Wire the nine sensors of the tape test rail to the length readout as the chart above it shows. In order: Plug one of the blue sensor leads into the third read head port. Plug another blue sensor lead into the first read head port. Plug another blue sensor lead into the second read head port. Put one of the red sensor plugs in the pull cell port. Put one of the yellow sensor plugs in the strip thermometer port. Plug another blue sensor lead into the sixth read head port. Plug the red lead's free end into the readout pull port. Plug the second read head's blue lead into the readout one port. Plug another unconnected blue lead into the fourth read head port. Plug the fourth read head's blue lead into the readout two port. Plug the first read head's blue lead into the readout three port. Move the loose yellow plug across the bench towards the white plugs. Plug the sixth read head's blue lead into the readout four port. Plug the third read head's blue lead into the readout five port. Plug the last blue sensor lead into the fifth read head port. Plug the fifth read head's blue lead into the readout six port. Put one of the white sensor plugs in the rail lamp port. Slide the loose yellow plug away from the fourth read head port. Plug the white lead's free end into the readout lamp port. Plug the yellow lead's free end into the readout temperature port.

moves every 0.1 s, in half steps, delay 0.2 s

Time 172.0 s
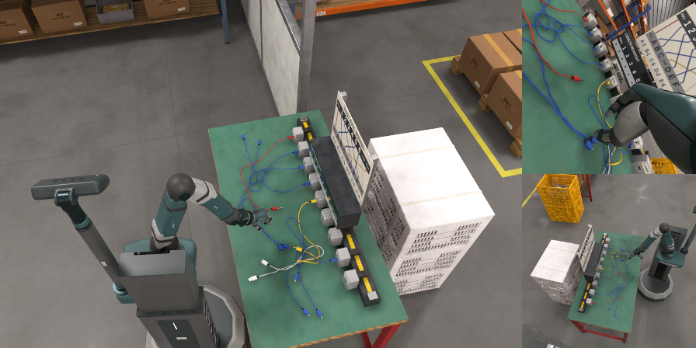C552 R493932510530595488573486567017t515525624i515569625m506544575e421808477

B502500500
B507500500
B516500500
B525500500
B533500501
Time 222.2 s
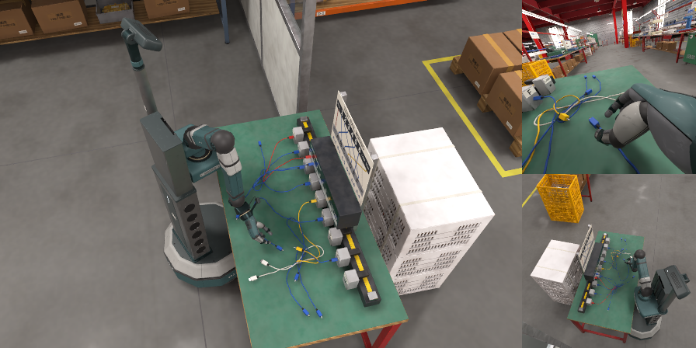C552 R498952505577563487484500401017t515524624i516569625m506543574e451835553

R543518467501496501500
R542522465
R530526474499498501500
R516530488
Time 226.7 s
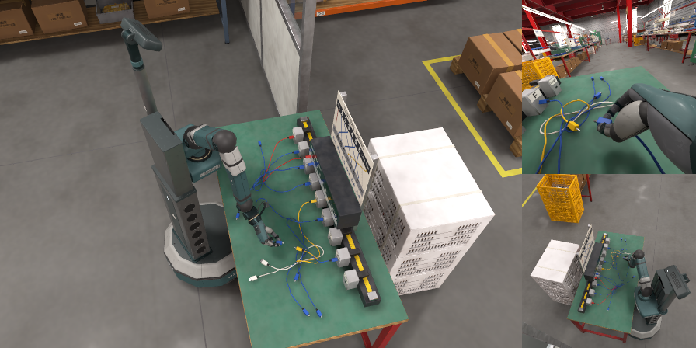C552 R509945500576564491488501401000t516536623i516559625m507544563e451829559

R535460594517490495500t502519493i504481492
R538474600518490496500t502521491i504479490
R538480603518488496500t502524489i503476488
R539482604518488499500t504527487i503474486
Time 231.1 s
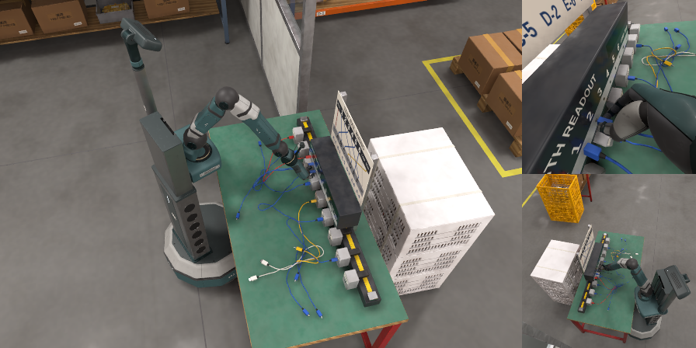C552 R552926583560564548523543413000t517537624i516559625m507545563e456815596

R518500510500498500500
R520500512
R517498512
R517500512500498497500t503531484
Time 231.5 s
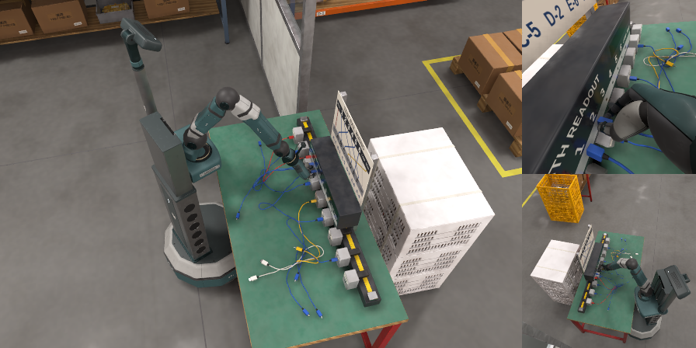C552 R554926583559565548523544413000t517538623i516560625m507545563e457816597

hold
hold
R507500504499500499500t503522490i505475489
R501500501t501507498i501492498
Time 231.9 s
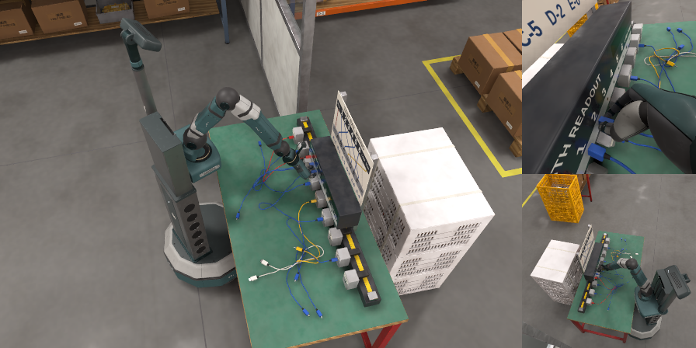C552 R554926583559564548524544413000t515539623i515561625m507545563e457816597

R501500501t500499500i500501500
R501500501t500497500i500503500
Rt500493500i500504500
R500500500t500490501i500505500m500501503
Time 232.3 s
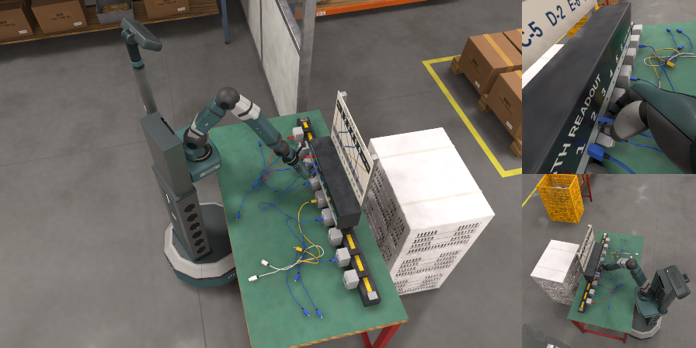C552 R554926583559564548524543413004t516536623i515564625m507545563e456815597

R489488491500504500500i500505500m500498507
R476474484500506500500i500501500m500498508
R464458479500506500500m500499505
R457448478500506500500i500498500m499501503
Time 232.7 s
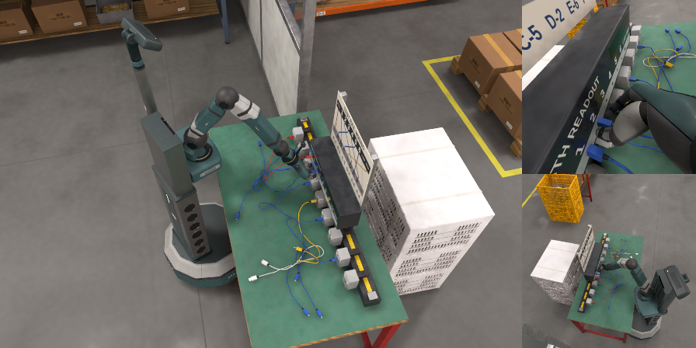C552 R551922581561564547522543412014t515527624i515568625m507543570e453814597

R461450482500506500500m499500502
R468458487500504500500m500500502
R479470490500504500500m500500502
R486480494m500500502
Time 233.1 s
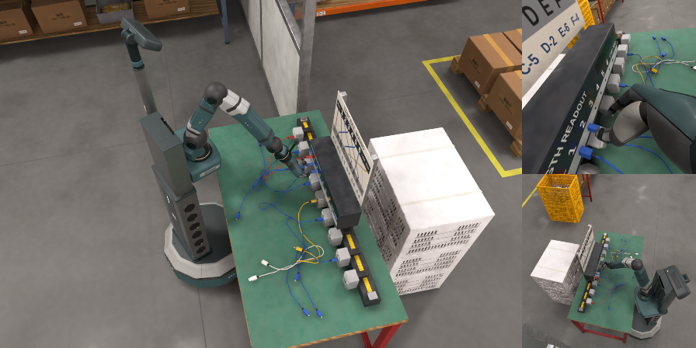C552 R544913577563564544519543412014t515527624i515567625m506544572e442808598

R493488496
hold
R499500499
hold
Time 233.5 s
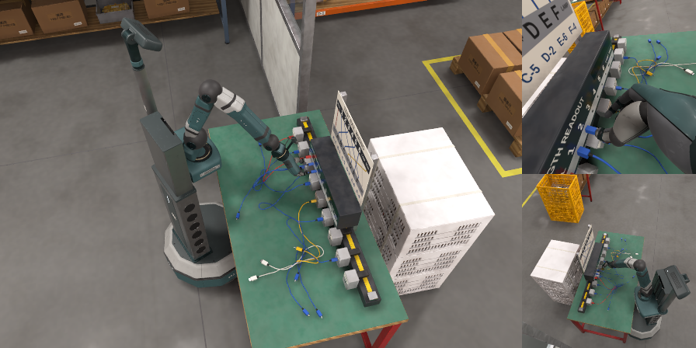C552 R542910576563564544517543411014t515527624i515567625m506544574e439807599

hold
R491506522497494500500t500498500i500502500
R483514549494486500500
R474522577492476497500
R468526594489470497500
R465530603487466495500
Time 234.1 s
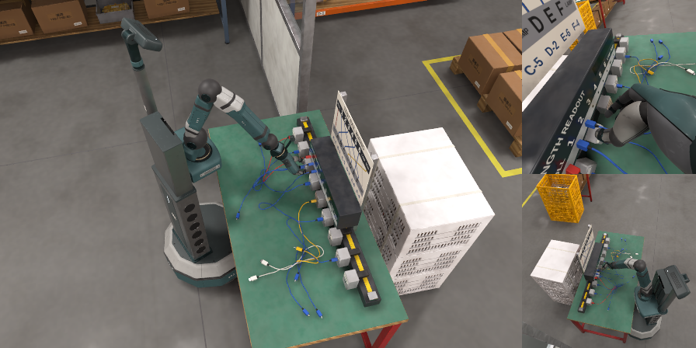C552 R538913585559565547526540412016t515525624i516569625m506544574e437806601

R467530607487464495500
R468530608487464495500
R468530605489464494500
R471526594490468496500
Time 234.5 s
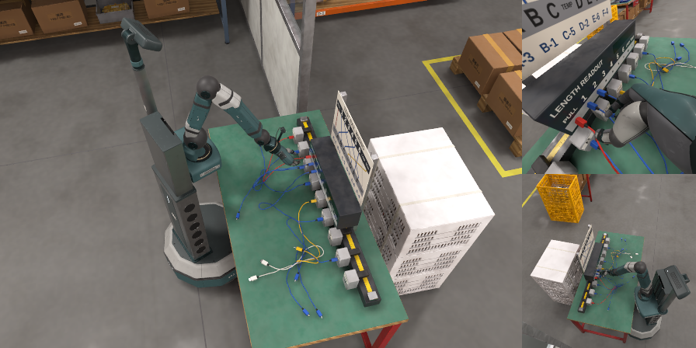C552 R530919606549568554549530418016t515525624i516569625m506544574e436806605

R477520577493474496500
R483514558494480497500
R489510538497488497500
R494506523499494499500
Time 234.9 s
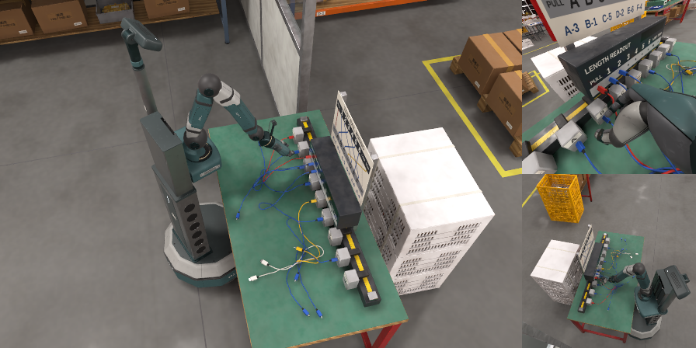C552 R525924620541570558564524427016t515525624i516569625m506544574e438806608

R497504514500496500500
hold
hold
hold
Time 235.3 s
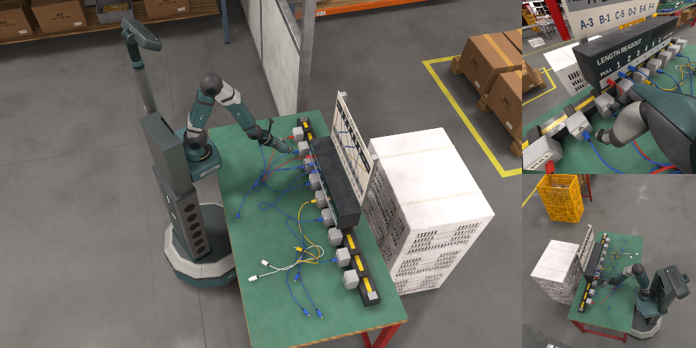C552 R523925624539570560567523430016t515525624i516569625m506544574e439807609

B499500500
B491500500
B477500500
B461500500
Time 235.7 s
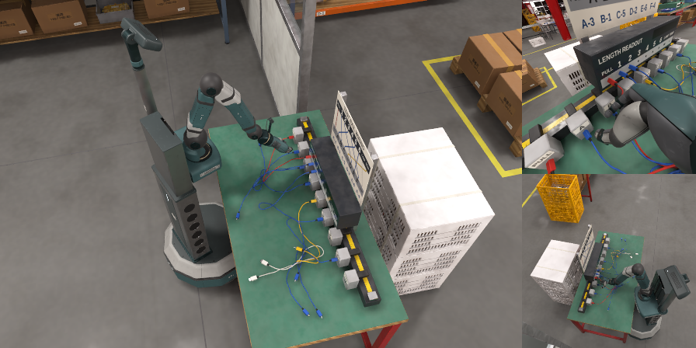C552 R522925624538571560567523430016t515525624i516569625m506544574e438807608

B450500500
B444500500
B445500500
B452500500
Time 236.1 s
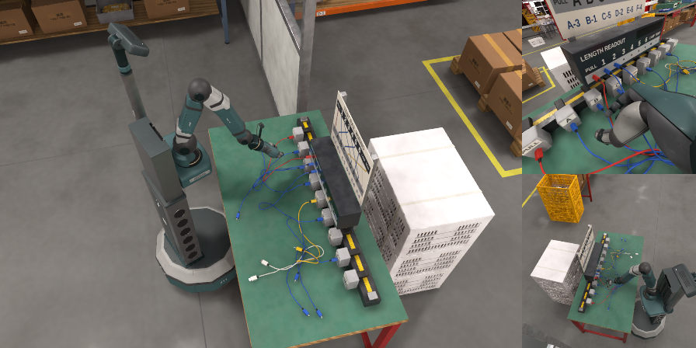C552 R504925611538570560567523430016t515525624i516569625m506544574e422807597

B464500500
B481500500
hold
hold
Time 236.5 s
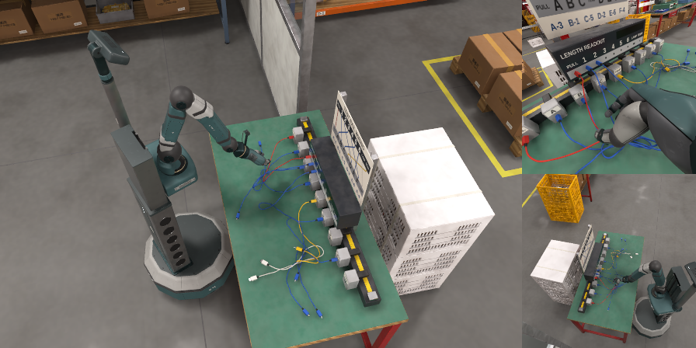C552 R493925604539570560568523430016t515525624i516569625m506544574e409807588

hold
hold
R497506520499492499500
R498514544494484497500
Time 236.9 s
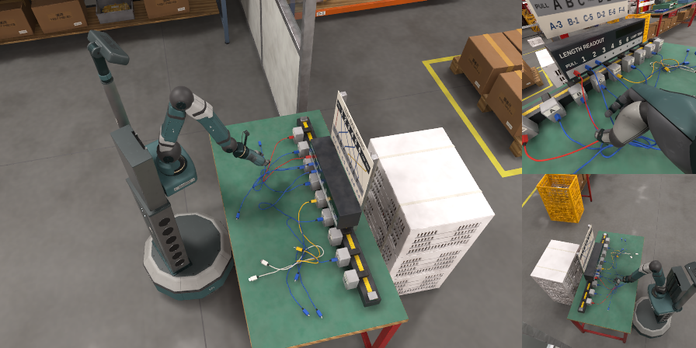C552 R494925604538570560568522430016t515525624i516569625m506544574e410807589

R496522568492474494500
R494524586490468493500
R492528596490466493500
R492528599490466490500
